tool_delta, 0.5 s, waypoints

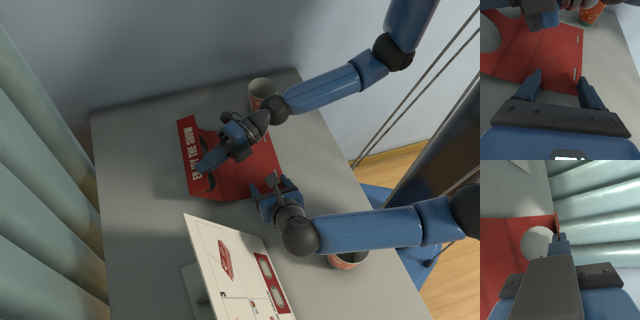R -91 729 441, -76 21 -61, -22 -97 -5, 2. L 66 796 431, -21 56 80, 96 -4 28, 70. Base. Camera 818, 0 84 54, 100 1 0

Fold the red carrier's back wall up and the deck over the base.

R500513500521499510528 L489504507497497495500 B500500500
